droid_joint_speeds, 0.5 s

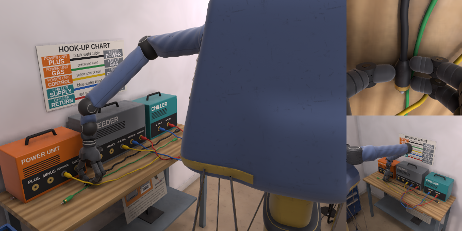R joints 85 30 -122 93 -48 -1 -24, 733 -128 10, -3 16 -99, -100 7 4, 19, tips 0 -24 159, 15 16 160, -15 20 160. Torso joints 870. Base. Camera -77 784 719, 36 -88 -31, -93 -38 -1

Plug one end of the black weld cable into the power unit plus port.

[0.00, 0.00, 0.00, 0.00, 0.00, 0.00, 0.00, 1.00, 0.000, 0.025, -0.012, 0.000, -0.017, -0.012, 0.000, -0.022, -0.010, 0.000, 0.000, 0.000, 0.000]
